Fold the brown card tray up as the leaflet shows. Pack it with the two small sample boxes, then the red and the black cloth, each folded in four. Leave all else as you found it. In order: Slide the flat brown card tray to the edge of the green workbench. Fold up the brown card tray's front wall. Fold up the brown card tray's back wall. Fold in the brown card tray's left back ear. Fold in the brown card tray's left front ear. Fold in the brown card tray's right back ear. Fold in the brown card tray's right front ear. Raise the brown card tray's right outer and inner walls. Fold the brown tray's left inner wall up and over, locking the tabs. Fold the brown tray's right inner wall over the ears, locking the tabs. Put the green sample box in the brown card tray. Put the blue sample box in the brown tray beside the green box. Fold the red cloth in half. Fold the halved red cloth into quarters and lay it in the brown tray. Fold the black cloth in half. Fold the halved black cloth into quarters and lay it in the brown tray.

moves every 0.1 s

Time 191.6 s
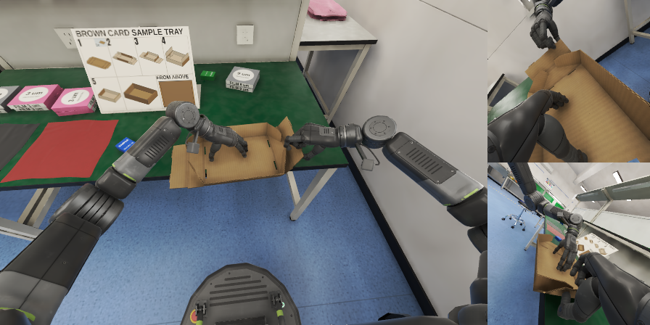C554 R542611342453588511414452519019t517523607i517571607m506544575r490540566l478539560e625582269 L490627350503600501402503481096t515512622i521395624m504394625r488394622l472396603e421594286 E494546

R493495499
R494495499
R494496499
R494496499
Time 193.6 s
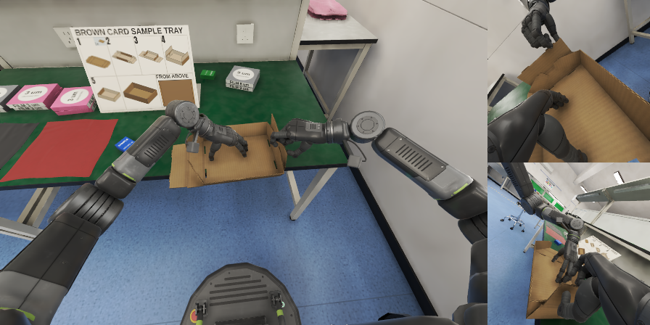C554 R531606340453588511414452519019t517523606i517571607m506544575r490540566l478539560e623581273 L490627350503600501402503481096t515512622i521395624m504394625r488394622l472396603e421594286 E494546

R492499499t500501501
R492499499
R493500499
R493500499
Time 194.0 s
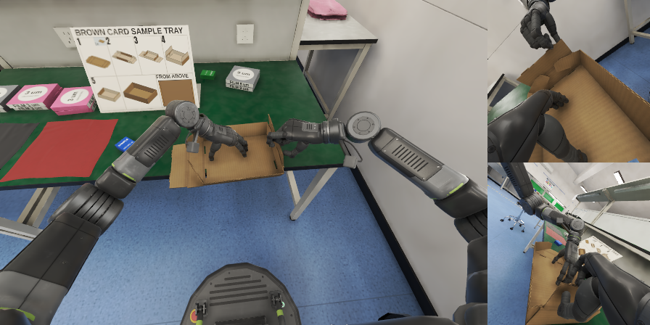C554 R528606339453588511414452520019t517523607i517571607m506544575r490540566l478539560e622582274 L490627350503600501402503481096t515512622i521395624m504394625r488394622l472396603e421594286 E494546

R493500499
R493500499
R493499499
hold
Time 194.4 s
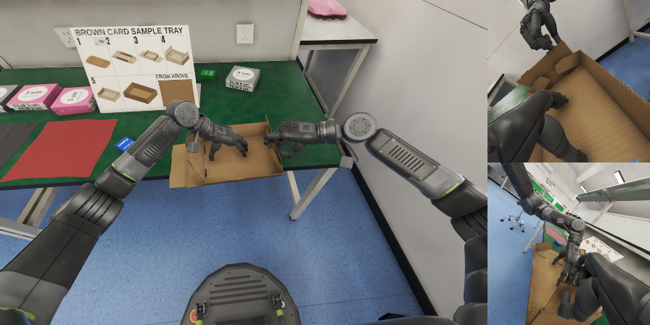C554 R526606339453588511414452520019t517523607i517571607m506544575r490540566l478539560e621582275 L490627350503600501402503481096t515512622i521395624m504394625r488394622l472396603e421594286 E494546

R497499500
hold
Lm500502501
Rt501502499
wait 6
Lm500502501
Lm500502501
Lm500502501
Lm500502502
Rt500501500
hold
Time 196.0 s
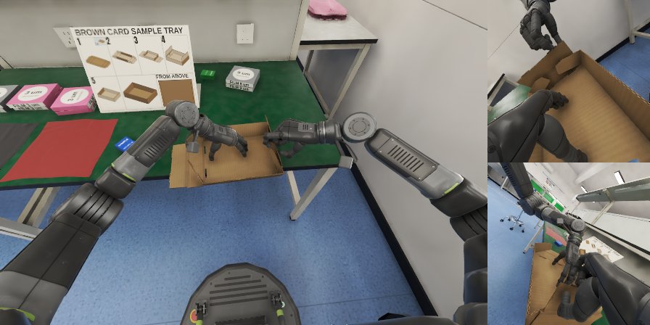C554 R526606339453588511414452519019t517523606i517571607m506544575r490540566l478539560e621582275 L490627350503600501402504481096t515512622i521395624m504394626r488394622l472396603e421594286 E494546

hold
hold
hold
Lm499502500
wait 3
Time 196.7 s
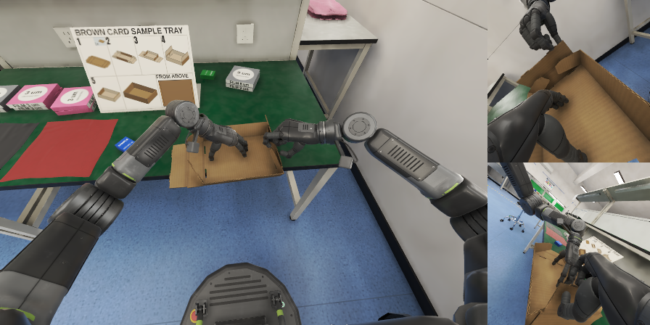C554 R526606339453588511414452519019t517523606i517571607m506544575r490540566l478539560e621582275 L490627350503600501402503481096t515512622i521395624m504394625r488394622l472396603e421594286 E494546

hold
hold
hold
hold
hold
hold
hold
Lm500503501
hold
Rt501502500
hold
hold
hold
hold
hold
Lm500503502
hold
hold
Rt500501500
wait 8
Lm499503500
hold
hold
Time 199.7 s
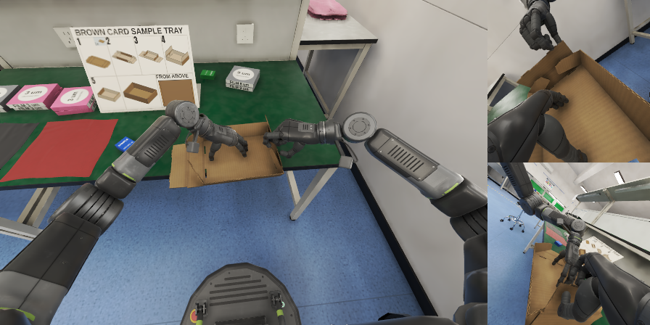C554 R526606339453588511414452519019t517523606i517571607m506544575r490540566l478539560e621582275 L490627350503600501402503481096t515512622i521395624m504394625r488394622l472396603e421594286 E494546

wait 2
Rt501501499
hold
Lm500503502
Rt501501500
hold
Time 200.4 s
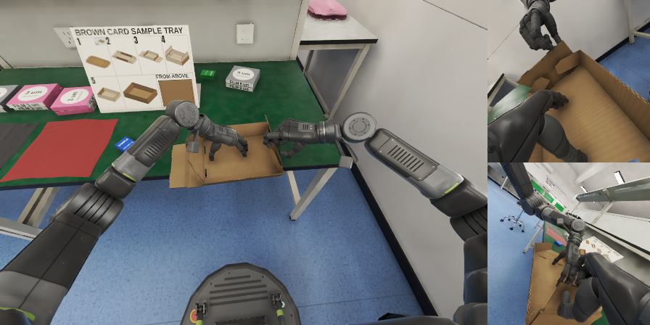C554 R526606339453588511414452519019t517523606i517571607m506544575r490540566l478539560e621582275 L490627350503600501402503481096t515512622i521395624m504394625r488394622l472396603e421594286 E494546

hold
hold
hold
Rt500500501
hold
hold
hold
hold
hold
hold
hold
hold
hold
hold
Lt500495501
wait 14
Rt500499500
hold
hold
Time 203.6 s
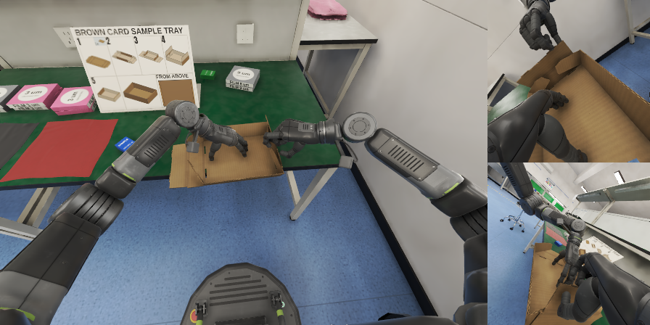C554 R526605339453588511414452519020t517523606i517571607m506544575r490540566l478539560e621582275 L490627350503600501402503481096t515512622i521395624m504394625r488394622l472396603e421594286 E494546

Rt500500501
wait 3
Lm500502500
hold
Rt501501500
hold
Lm500503501
hold
Lm500503502
hold
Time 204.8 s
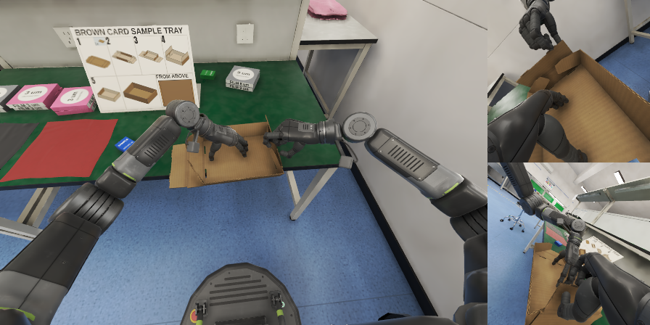C554 R526606339453588511414452519020t517522606i517571607m506544575r490540566l478539560e621582275 L490627350503600501402503481096t515512622i521395624m504393625r488394622l472396603e421594286 E494546

hold
Rt501502500
hold
hold
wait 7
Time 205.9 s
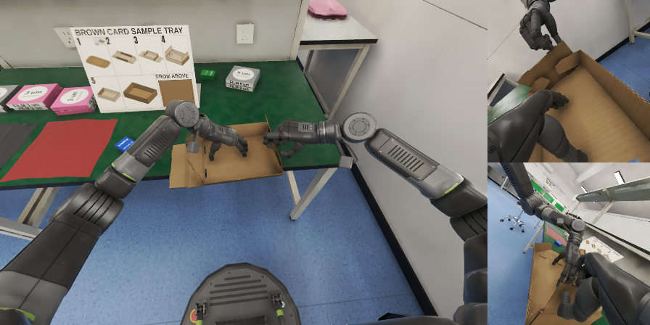C554 R526606339453588511414452519019t517523607i517571607m506544575r490540566l478539560e621582275 L490627350503600501402503481096t515512622i521395624m504394625r488394622l472396603e421594286 E494546

hold
Lm499503501
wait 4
Lt499495502m499503502
hold
hold
Rt501502499
Lt499496500
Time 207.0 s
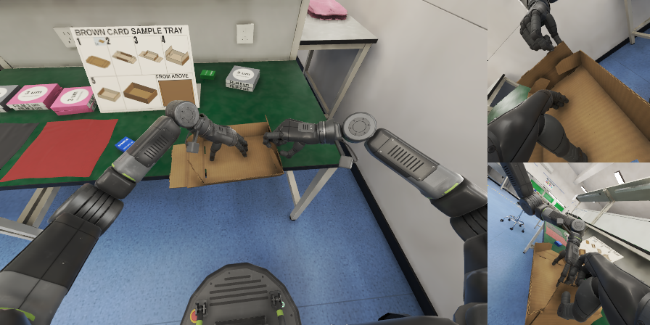C554 R526606339453588511414452519019t517523607i517571607m506544575r490540566l478539560e621582275 L490627350504600501402504481096t515512623i521395624m504394626r488394622l472396603e421594286 E494546

L498510498m500501501
hold
hold
R498500500 Lm500502500
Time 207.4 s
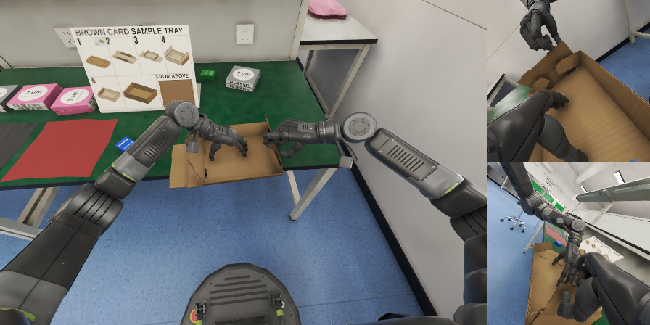C554 R526606339453588511414452519019t517523606i517571607m506544575r490540566l478539560e621582275 L490627350503600501402504481096t515512622i521395624m504394626r488394622l472396603e421594286 E494546

R497501499500500499500
R496502499500500498500t500501500
R495502499500500497500 Lm500502501
R494503499499500497500t501500501
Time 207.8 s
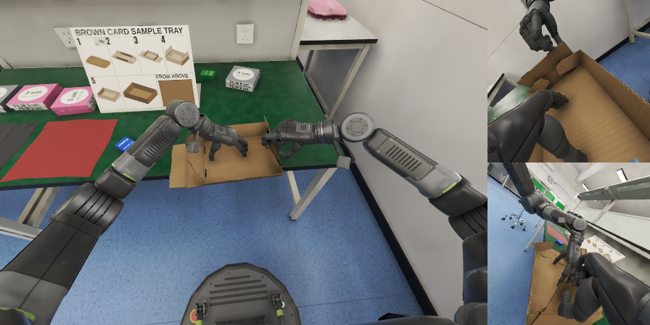C554 R525606339455589511413454519018t517524605i517571607m506544575r490540566l478539560e621582276 L490627350503600501402503481096t515512622i521395624m504393625r488394622l472396603e421594286 E494546

R493504499499500497500 Lt500496501
R493504499499500497500
R493504499499500497500
R494504499499500497500t500499502
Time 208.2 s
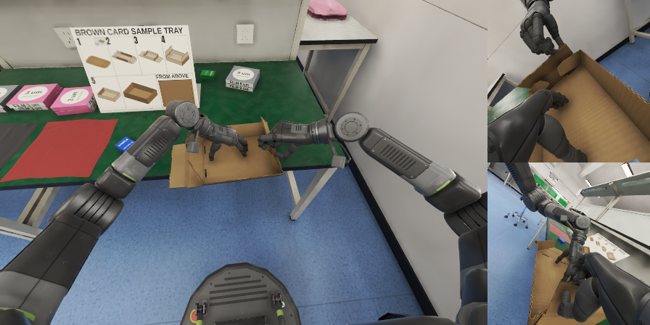C554 R523608338459591509411458520018t517524606i517571607m506544575r490540566l478539560e619582278 L490627350503600501402503481096t515512622i521395624m504394625r488394622l472396603e421594286 E494546

R494505499499500497500
R494505499500500497500
R494506499500500497500
R495507500499500497500t500498502
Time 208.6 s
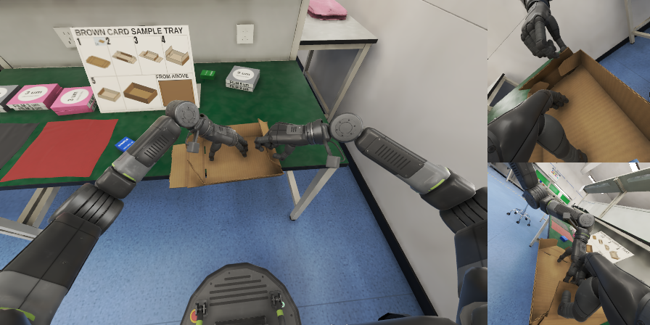C554 R521609338463592509410462520018t517524606i517571607m506544575r490540566l478539560e618582280 L490627350503600501402503481096t515512622i521395624m504394625r488394622l472396603e421594286 E494546

R496507500499500497500
R496507500499500497500
R496507500500500496500t500497502
R496507500
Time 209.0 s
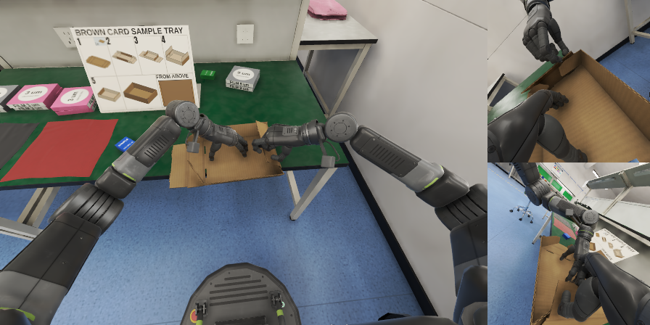C554 R520611338467594508408466520018t517525606i517571607m506544575r490540566l478539560e617582282 L490627350503600501402503481096t515512622i521395624m504394625r488394622l472396603e421594287 E494546

R498506500500501498500t500496502
R499505500
R499504500499500499500
hold
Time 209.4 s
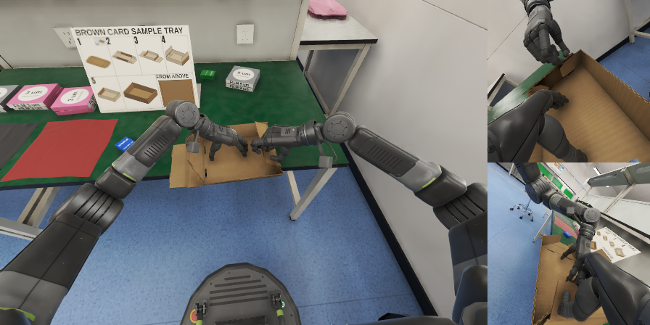C554 R520612338468595507408467521018t517524606i517571607m506544575r490540566l478539560e616582282 L490627350503600501402503481096t515512622i521395624m504394625r488394622l472396603e421594287 E494546

R500503500t499495502
Lm500502502
hold
hold
Lm500502501
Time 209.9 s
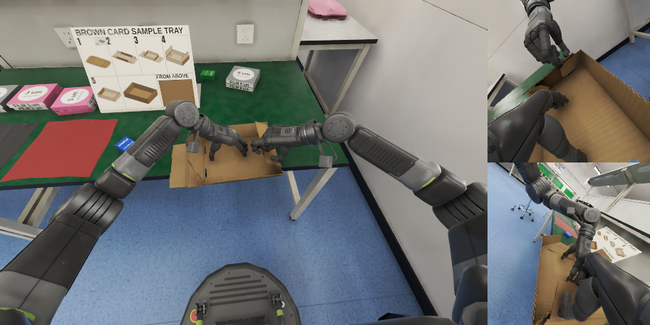C554 R520612338468595507408468521020t516523606i517571607m506544575r490540566l478539560e616582282 L490627350503600501402504481096t515512622i521395624m504394626r488394622l472396603e421594286 E494546

hold
Rt500497501
hold
Lt501496501
Rt501498500
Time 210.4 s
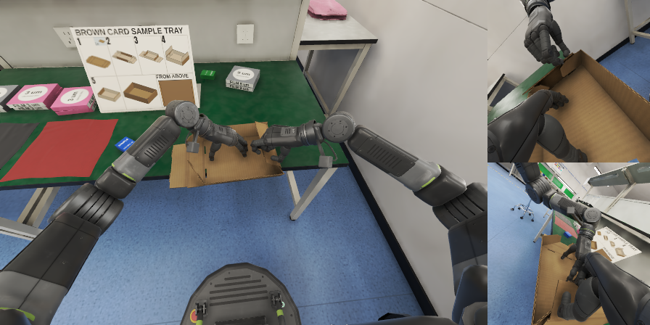C554 R520612338468595507408468521020t516523605i517571607m506544575r490540566l478539560e616582282 L490627350503600501402503481096t515512622i521395624m504394626r488394622l472396603e421594286 E494546

Lm500502500
hold
hold
Rt500497500
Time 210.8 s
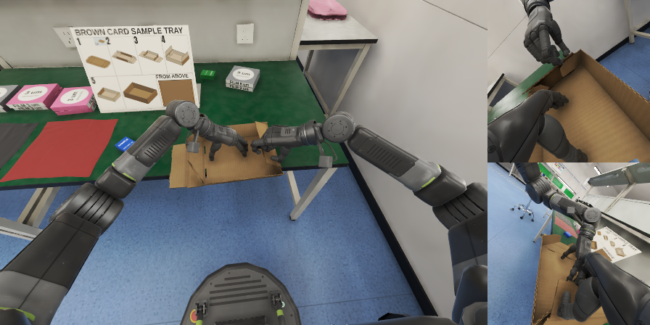C554 R520612338468595507408468521020t517523605i517571607m506544575r490540566l478539560e616582282 L490627350503600501402503481096t515512622i521395624m504394625r488394622l472396603e421594286 E494546

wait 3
Rt501497502 Lt500496501
Rt501497501
hold
Lm500502502
hold
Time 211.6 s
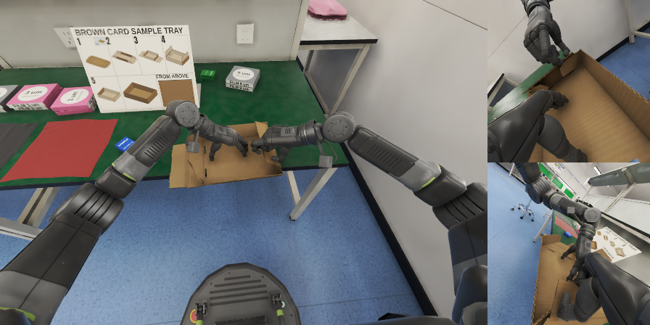C554 R520612338468595507408468521021t517521605i517571607m506544575r490540566l478539560e616582282 L490627350503600501402503481096t515512622i521395624m504394625r488394622l472396603e421594286 E494546

Rt501497500
hold
Rt502497500
Rt503497500
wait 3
Lm499502500
Rt502498500
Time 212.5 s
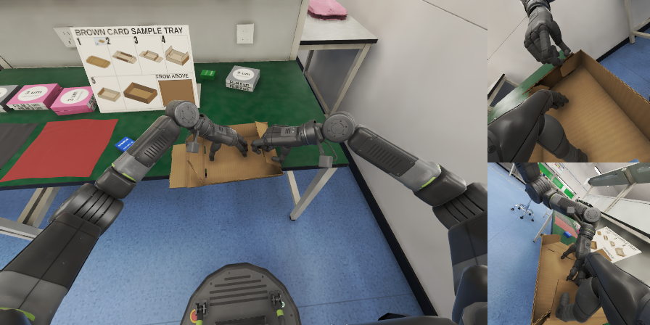C554 R520612338468595507408468521022t519520605i517571607m506544575r490540566l478539560e616582282 L490627350503600501402503481096t515512622i521395624m504394626r488394622l472396603e421594286 E494546

hold
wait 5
Lm500502502
hold
hold
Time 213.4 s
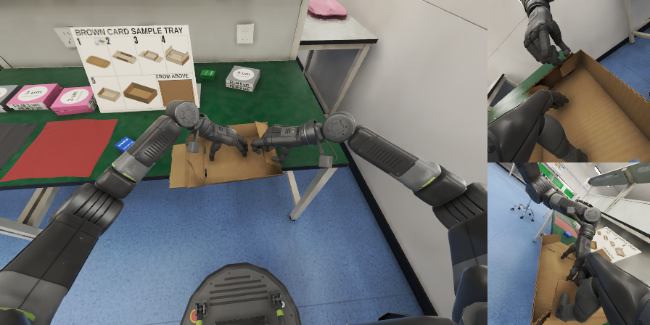C554 R520612338468595507408468521023t519520605i517571607m506544575r490540566l478539560e616582282 L490627350503600501402503481096t515512622i521395624m504394626r488394622l472396603e421594286 E494546

hold
hold
Lm500501501
hold
hold
hold
hold
hold
hold
Lm500501500
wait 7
Lm499501501
R500501499
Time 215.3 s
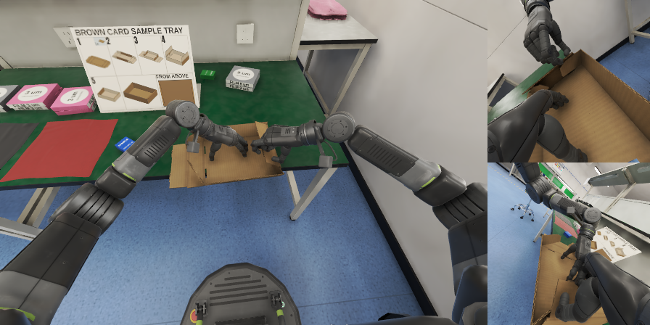C554 R520612338468595507408468521023t519520605i517571607m506544575r490540566l478539560e616582282 L490627350503600501402503481096t515512622i521395624m504394625r488394622l472396603e421594286 E494546

R502499499501500501500 Lm499502502
R506497500501500502500
R510495501501500503500
R514494501501501504500
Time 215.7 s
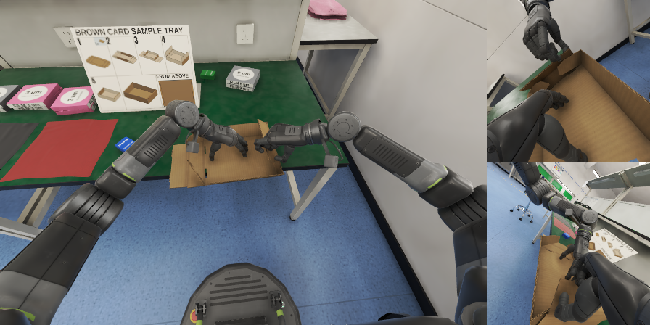C554 R523610338466594508409465520023t520519606i517571607m506544575r490540566l478539560e618581281 L490627350503600501402503481096t515512622i521395624m504394626r488394622l472396603e421594286 E494546

R516495502501501505500
R517497502501500506500
R517498503501500505500t500499500e509497488 Lt501496501m500501501
R518500502501500505500t498502501
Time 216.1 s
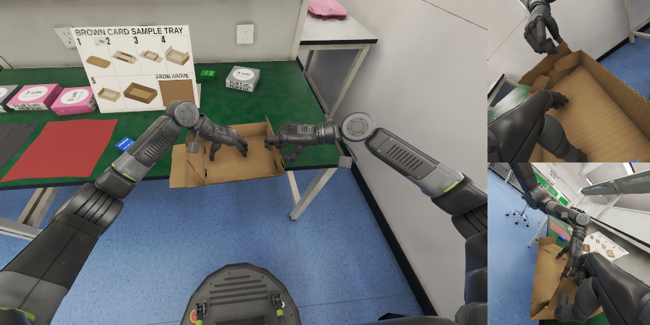C554 R529609339459591510411458520024t520518606i517571607m506544574r490540566l478539560e621581276 L490627350503600501402503481096t515512622i521395624m504394626r488394622l472396603e421594286 E494546

R517501502501500504500t497504501
R517503502501500504500t497504500 Lm500501500
R517505502501500503500
R517507502500500502500
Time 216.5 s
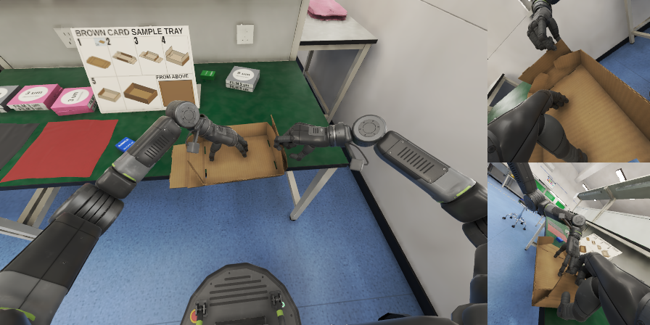C554 R536610340455588511414453519020t517522606i517571607m506544575r490540566l478539560e624581272 L490627350503600501402503481096t515512622i521395624m504394625r488394622l472396603e421594287 E494546

R516508503500500502500
R514507503500501501500m500500499
R513503503500503499500
R512497503499505497500m500499500
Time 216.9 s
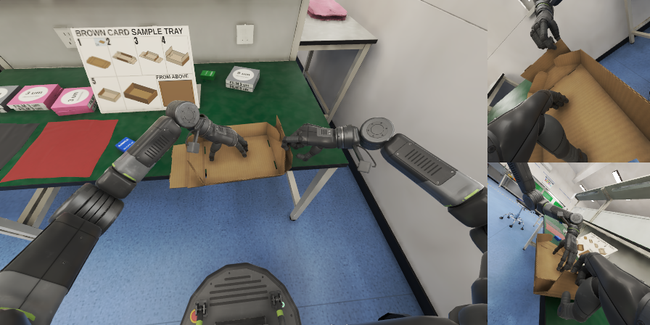C554 R541611341454588512415452521019t517523606i517571607m506544574r490540566l478539560e625581269 L490627350503600501402503481096t515512622i521395624m504394625r488394622l472396603e421594287 E494546

R510490503499506496500
R507484502498507496500
R503482501498508495500
R501481500497509494500 Lm500501501
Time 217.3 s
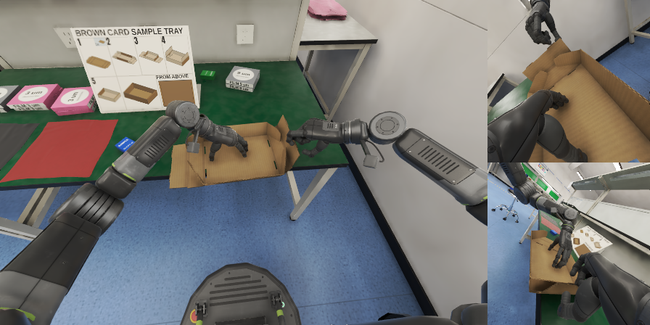C554 R544606342461591514415458531019t517523606i517571607m506543574r490540566l478539560e628576267 L490627350503600501402503481096t515512622i521395624m504394625r488394622l472396603e421594286 E494546

R499480499497510493500m500501500
R499479499496511492500
R499481499496511492500
R499482499496511492500
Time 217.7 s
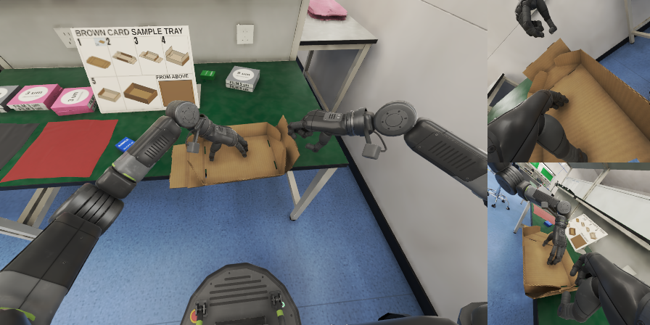C554 R545599342472595514416469545019t517523606i517571607m506544574r490540566l478539560e630569268 L490627350503600501402503481096t515512622i521395624m504393625r488394622l472396603e421594286 E494546

R498485498496511493500
R498488498495511493500t500499500i500501500 Lt500496501m499502502
R497491498495512493500
R496492499495512494500t500498500i500502500e496494511
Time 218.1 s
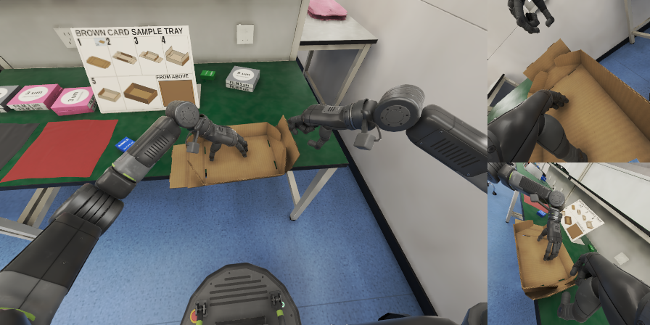C554 R545594341484598512422480559021t517522606i517572607m506544574r490540566l478539560e629566271 L490627350503600501402503481096t515512622i521395624m504394626r488394622l472396603e421594286 E494546

R494492498495513495500
R494493498494512495500t500498500i500502500
R493494497494512494500 Lm500501501
R492495498495512494500t499498500i499502500
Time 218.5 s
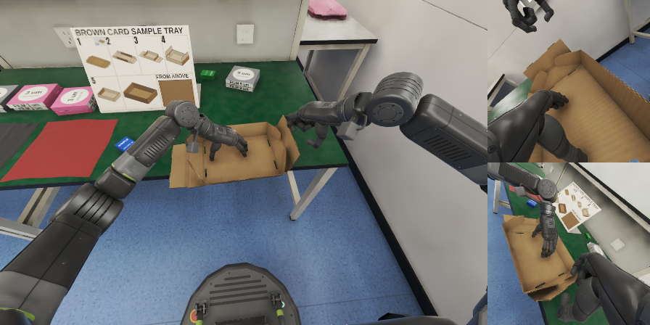C554 R543592340492599506432490573024t517520606i517574607m506544574r490540566l478539560e627565276 L490627350503600501402504481096t515512623i521395624m504394626r488394622l472396603e421594286 E494546

R491495497495513494500
R491496497495512495500t500498500 Lm500501500
R492498498496509496500t500499500i500501500
R494499499497506497500
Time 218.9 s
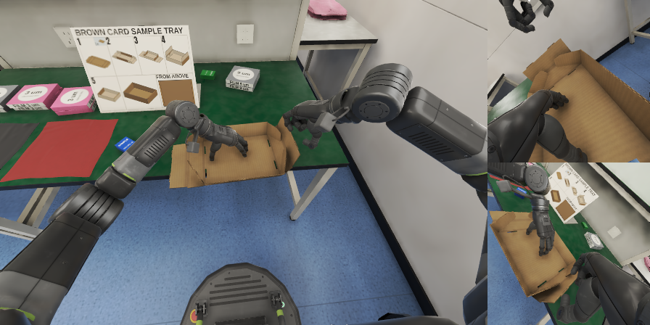C554 R540591339499600501443498582026t516518606i516576607m506544574r490540566l478539560e622565283 L490627350503600501402503481096t515512623i521395624m504394625r488394622l472396603e421594286 E494546

R497499499
R499499499500501499500
hold
hold
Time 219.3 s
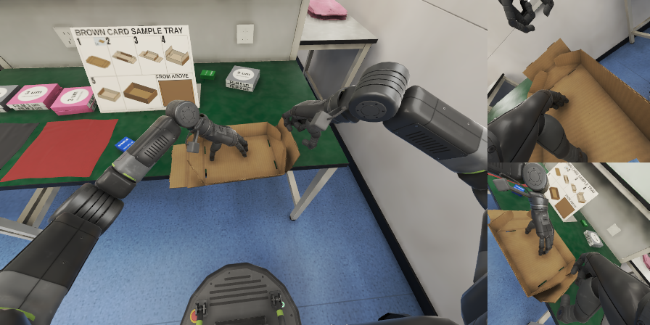C554 R540591338500600501444499583026t516518606i516576607m506544574r490540566l478539560e621565284 L490627350503600501402503481096t515511623i521395624m504393625r488394622l472396603e421594286 E494546

hold
hold
hold
R498500500
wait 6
Rt500499501i500501502 Lm500502501
Rt501496508i500506510m500500510r500500503l501499500 Lm500502502
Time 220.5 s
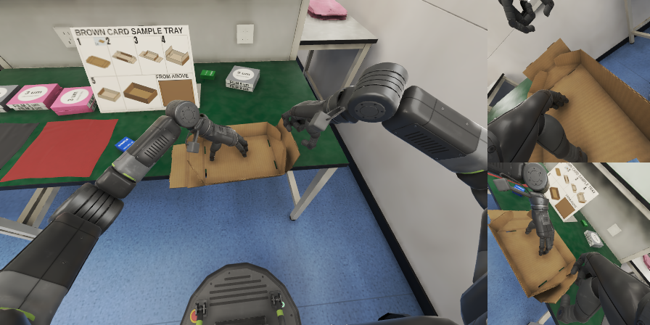C554 R540591338500600501444499583027t516518606i516576608m506544574r490540566l478539560e621566284 L490627350503600501402503481096t515511623i521395624m504393625r488394622l472396603e421594286 E494546

Rt501487515i501517516m499508529r500499520l501497512
Rt500478515i502521514m498536546r498522548l499508536
Rt498476508i505520506m498558538r497553551l495539546 Lm499503501
Rt499483502i502511501m499551519r498564530l491565527
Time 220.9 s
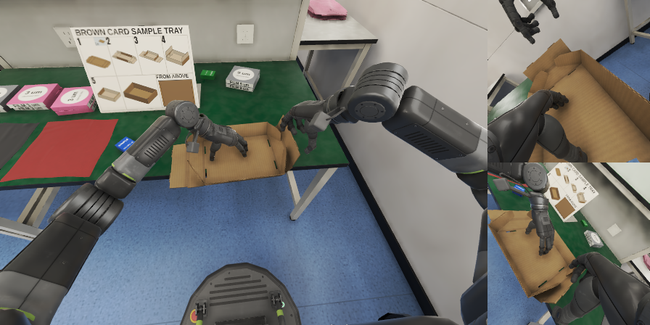C554 R540591338500600501444499583078t516496624i518601625m504577623r488561616l477548598e621566285 L490627350503600501402503481096t515511623i521395624m504393626r488394622l472396603e421594286 E494546

Ri503505499m500526503r500539507l494554505
Rt499497499m500510499r500517498l499524496
Rr500508498l501506497
Rr500506499l500504498
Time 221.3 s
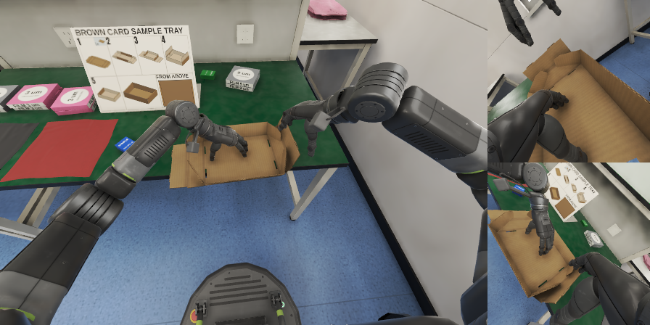C554 R540591338500600501444499583096t515488623i521604625m504605625r487604622l472600604e621566285 L490627350503600501402503481096t515511623i521395624m504393625r488394622l472396603e421594286 E494546

hold
hold
hold
Lm500503501
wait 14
Lm500504500
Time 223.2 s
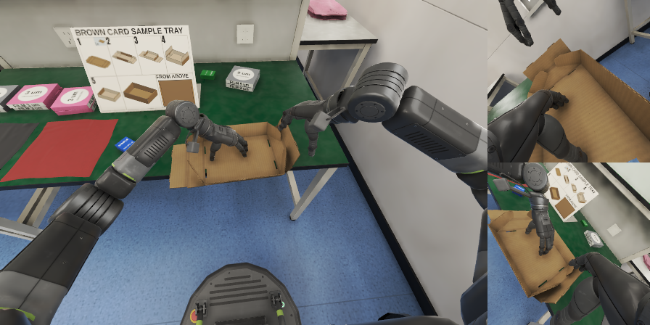C554 R540591338500600501444499583096t515488623i521604625m504606625r488607622l472605602e621566284 L490627350503600501402503481096t515511623i521395624m504393625r488394622l472396603e421594286 E494546

hold
hold
hold
hold
Lm500504502
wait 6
Lm500504502
hold
hold
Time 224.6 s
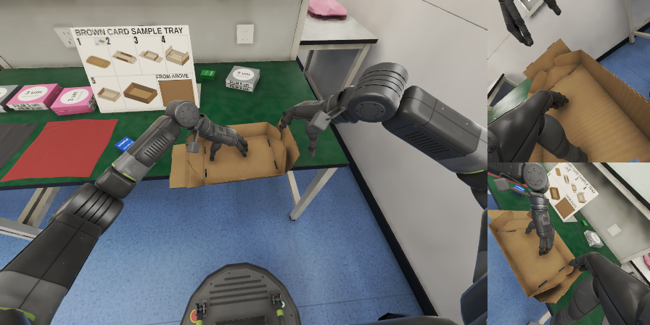C554 R540591338500600501444499583096t515488623i521604625m504606625r488607622l472605602e621566284 L490627350503600501402503481096t515511623i521395624m504394625r488394622l472396603e421594286 E494546

hold
hold
hold
Lm499504501
hold
hold
hold
hold
hold
hold
hold
Lm500504501
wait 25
Lm500503502
L498509498
L498505498
L499500498
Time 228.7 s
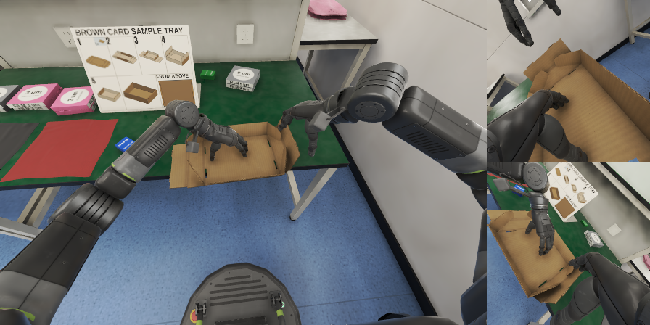C554 R540591338500600501444499583096t515488623i521604625m504606625r488607622l472605602e621566284 L490627350503600501402503481096t515510623i521395624m504393626r488394622l472396603e421594286 E494546

L499491498m500504501
L499481498
L499472498t500501500m500501499
L499470498500499499500t500504500m500498499
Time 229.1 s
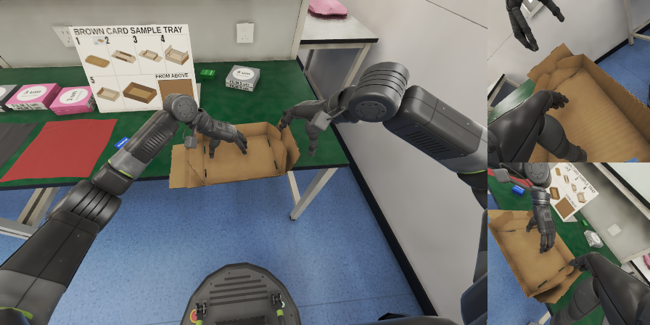C554 R540591338500600501444499583096t515488623i521604625m504606625r488607622l472605602e621565284 L490621349503600500402503481096t515508623i521395624m504397627r488394622l472396603e420592287 E494546

L497471498500498498500m500497499
L494471497500497498500
L492472496500497498500t500501500
L491474495500497497500
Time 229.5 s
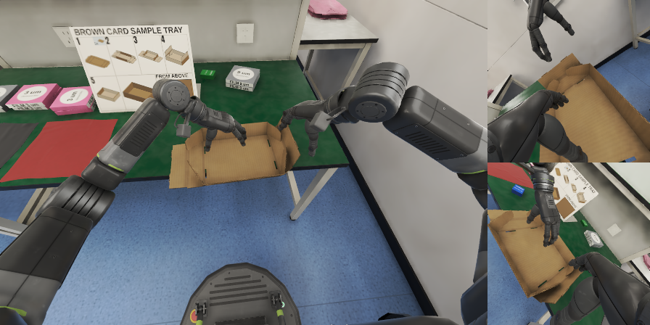C554 R540591338500600501444499583096t515488623i521604625m504606625r488607622l472605602e621565284 L488610348505600501403505478096t515512623i521395624m504394626r488394622l472396603e418589288 E494546

L489478494501497496500
L487481493502496495500
R497500498499501500500 L484484489502496494500
R493501498498502499500 L482486486502496493500
